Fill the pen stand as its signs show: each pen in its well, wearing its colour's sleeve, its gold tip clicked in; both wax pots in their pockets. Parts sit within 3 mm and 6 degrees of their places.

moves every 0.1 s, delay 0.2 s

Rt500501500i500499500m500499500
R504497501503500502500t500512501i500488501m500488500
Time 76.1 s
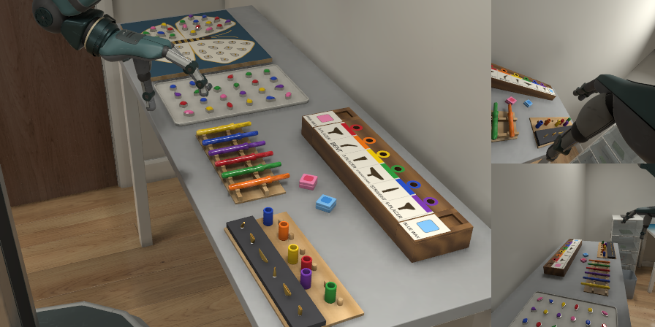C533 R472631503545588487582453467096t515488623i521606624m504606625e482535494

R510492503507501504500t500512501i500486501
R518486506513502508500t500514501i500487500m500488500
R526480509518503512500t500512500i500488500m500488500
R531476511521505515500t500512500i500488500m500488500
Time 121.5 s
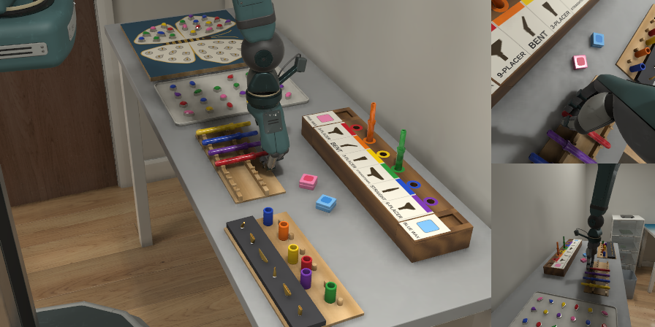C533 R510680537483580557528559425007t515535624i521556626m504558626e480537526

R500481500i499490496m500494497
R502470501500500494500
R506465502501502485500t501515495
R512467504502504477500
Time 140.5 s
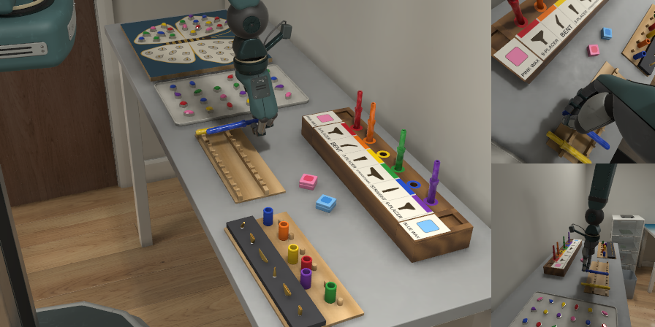C533 R507670553490580559531559425005t515537624i521557625m505558625e474528538

R540474464504512471500
R540476464503511470500
R542477463502511469500
R542479462502511469500
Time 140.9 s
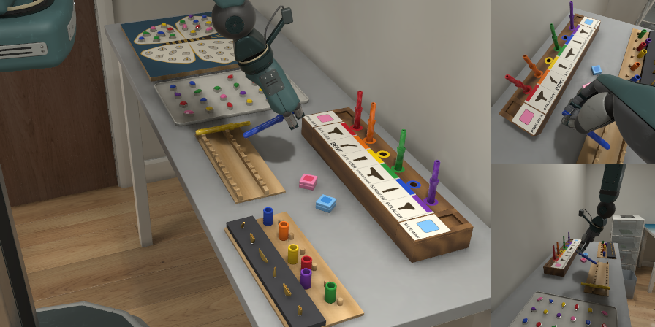C533 R527656538536570562541548422005t515537624i521557625m505558625e472522526

R543482462501510469500
R544484462501509468500
R545487461500509468500
R546491460500508468500
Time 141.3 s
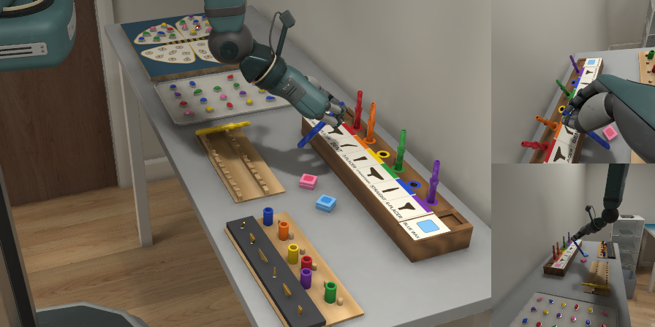C533 R544648525566549557547533418005t515537624i521557625m505558625e475527520

R546496460499507468500
R544500462498506470500
R536503469498505476500
R526505476499503482500
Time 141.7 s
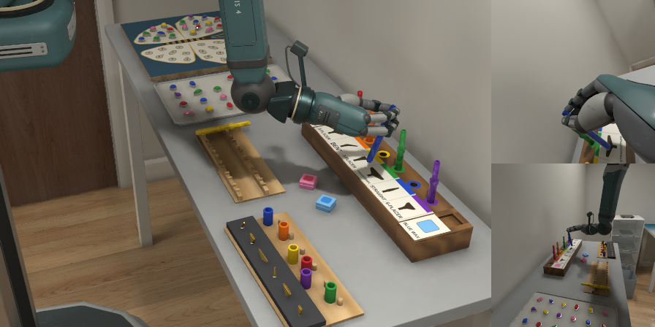C533 R564643509586515549548511413005t515537624i521557625m505558625e484546512

R514504486500502490500
hold
hold
hold
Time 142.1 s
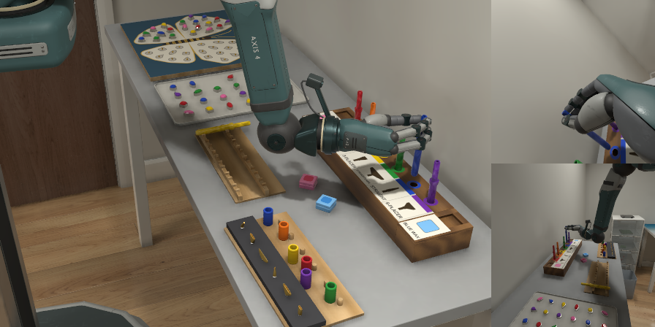C533 R573643501589496545546500411005t515537624i521557625m505558625e487564508

hold
hold
R500507500500500499500
R499513500501500498500
R499515500
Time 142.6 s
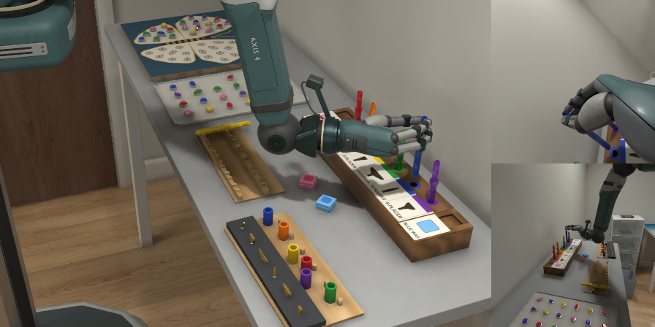C533 R573644501589496545545500411005t515537624i521557625m505557625e487564508

R500513500501500499500
R500515500
R500518500
R500520500
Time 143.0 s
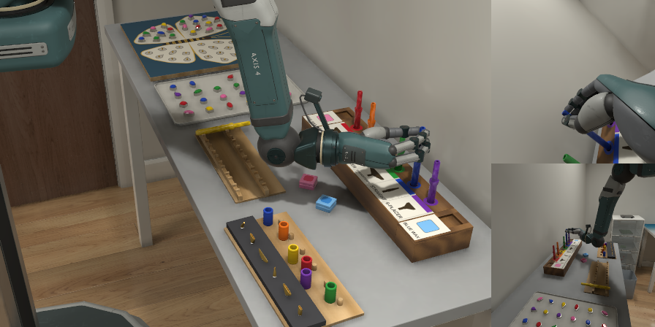C533 R573649501589494545545501411005t515537624i521557625m505557625e487571508

R500519500
R499512500
hold
hold
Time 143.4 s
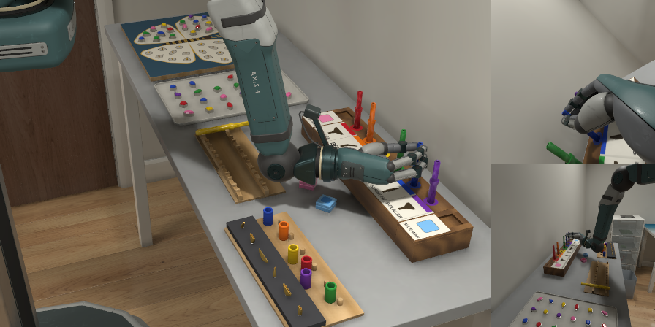C533 R573657501589494545546501411005t515537624i521557625m505557625e487579508

hold
Rt500507498i500495499m500497499
Rt500501500i500499500m500499500
Rt500498500i500502500m500502500
Rt500496500i500504500m500504500
hold
Ri500502500
